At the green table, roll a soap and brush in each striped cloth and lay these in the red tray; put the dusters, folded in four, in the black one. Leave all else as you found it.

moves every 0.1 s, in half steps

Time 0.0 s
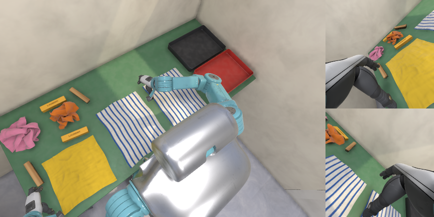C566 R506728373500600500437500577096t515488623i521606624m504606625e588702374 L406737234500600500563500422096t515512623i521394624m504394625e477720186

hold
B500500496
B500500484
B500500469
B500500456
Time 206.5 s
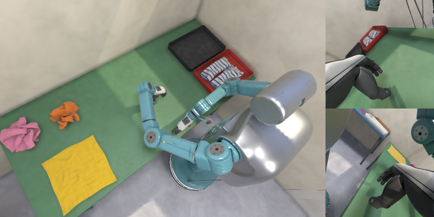C566 R562769330500600500418500443050t515514624i521580625m504579625e636730391 L527769382500600500418500443050t515486624i521421626m504421625e521718303

B502524500
B502531500
B502537500
B503543500
B504549500
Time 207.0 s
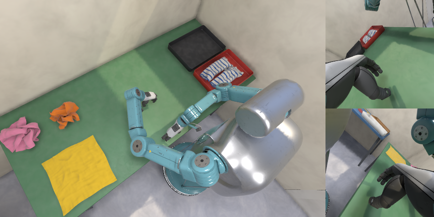C566 R545769318500600500418500443050t515514624i521580625m504579625e621731380 L510769370500600500418500443050t515486624i521421626m504421625e506718292

B504554501
B504558501
L499500498 B504561500
B504564500
B504567500
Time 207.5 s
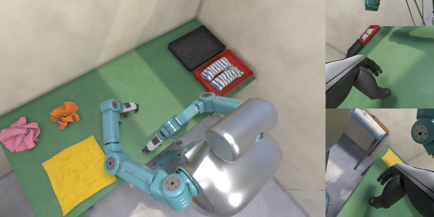C566 R521769301500600500418500443050t515514624i521580625m504579625e595731361 L486769352500600500418500443050t515486624i521421626m504421625e479718273

B505569500
B505570500
B505571500
B504570500
B504569501
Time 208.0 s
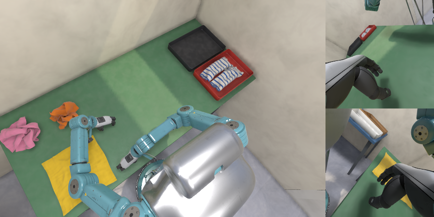C566 R489769278500600500418500443050t515514624i521580625m504579625e563731339 L454769330500600500418500443050t515486624i521421626m504421625e448718250

B505568501
B505565500
B504562500
R503500501 B504558500
B504554500
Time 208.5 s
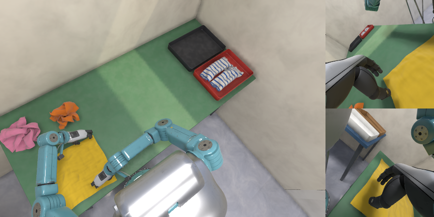C566 R458769255500600500418500443050t515514624i521580625m504579625e534731318 L422769307500600501418501443050t515486624i521421626m504421625e419718229

B503549500
B503544500
B503539500
B502532501
B501525501
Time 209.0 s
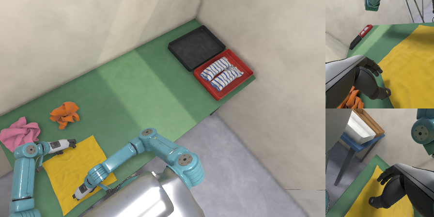C566 R440769242500600500418500443050t515514624i521580625m504579625e515731304 L404769294500600501418501443050t515486624i521421626m504421625e400718215

B501519500
B501512499
hold
hold
hold
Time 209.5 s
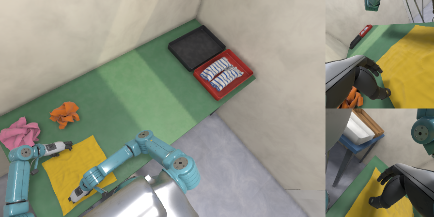C566 R436769240500600500418500443050t515514624i521580625m504579625e510731301 L401769292500600500418500443050t515486624i521421626m504421625e395718212

hold
hold
hold
hold
R501510502 L502510504
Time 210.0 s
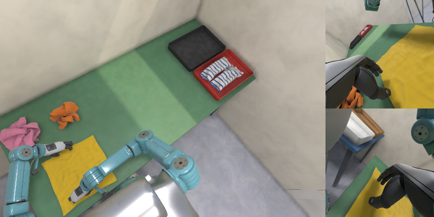C566 R437769240500600500418500443050t515514624i521580625m504579625e510731301 L401769292500600501418500443050t515486624i521421626m504421625e395718212

R503524505 L504522507
R505536509500502500500 L507534510502502499500
R505540509 L508540511501504497500
R504538507500502500500 L507538510
R503532505 L505532509
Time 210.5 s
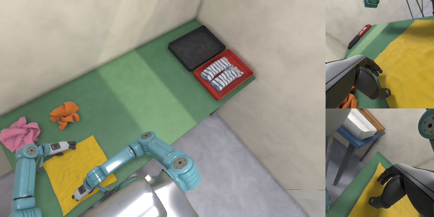C566 R438778242500600500417500444050t515514624i521580625m504579625e514733300 L403778294502600501417502444050t515486624i521421626m504421625e399720216

R502524504 L502526504
R501520502 L501520502
R500516500 L500516500
R500514500 L500516500
R500512500 L500512500
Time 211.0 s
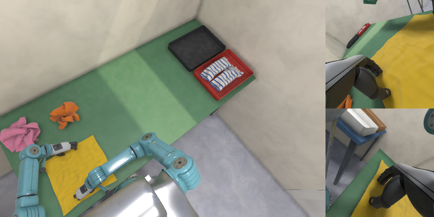C566 R438783242500600500417500444050t515514624i521580625m504579625e515734299 L403783295502600501417502444050t515486624i521421626m504421625e401721218

R500510500 L500508500
L500508500
Rm500501500
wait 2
Rt500505500i500495500m500496500 Lt499494500i500505500m500505500
hold
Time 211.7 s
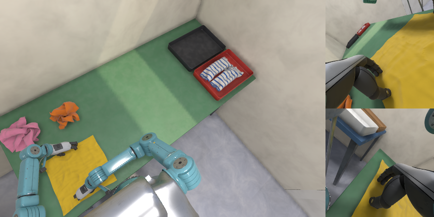C566 R438784242500600500417500444050t515514624i521579625m504579625e515735299 L403783295501600501417501444050t516486624i521421626m504421625e401721219

Rm500495500 Li500506500
Rt500505500i500495500m500495500 Lt500495500i500506500m500505500
Ri500495500m500496500 Lt500495500i500506500m500505500
Ri500495500m500496500 Li500506500
Rt500504500i501495500m500496500 Lt500495500i500506500m500505500
